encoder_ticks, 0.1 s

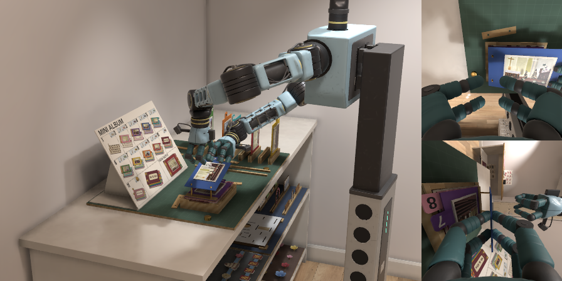R joints 40 5 -77 54 -40 44 70, 400 188 947, -14 97 -21, -4 21 98, 0, tips 19 -6 130, 19 5 130, -19 5 130, -19 -6 130. L joints 80 79 -103 118 -103 70 -39, 379 332 988, 0 0 -100, 16 -99 0, 21, tips 19 18 109, 19 -19 109, -19 -18 109, -19 19 109. Torso joints 849. Base. Camera -546 1863 1669, 48 -82 -32, -87 -50 0
2501,2106,1168,2667,1588,2551,2841,0,19,-6,130,19,5,130,-19,5,130,-19,-6,130,2956,2948,872,3395,873,2850,1603,21,19,18,109,19,-19,109,-19,-18,109,-19,19,109,849,0,0,2048

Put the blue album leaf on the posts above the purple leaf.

2500,2111,1166,2675,1586,2547,2843,1,19,15,118,19,-29,103,-19,-32,98,-19,30,102,2956,2948,872,3395,872,2850,1603,21,19,18,109,19,-18,109,-19,-18,109,-19,18,109,850,0,0,2048
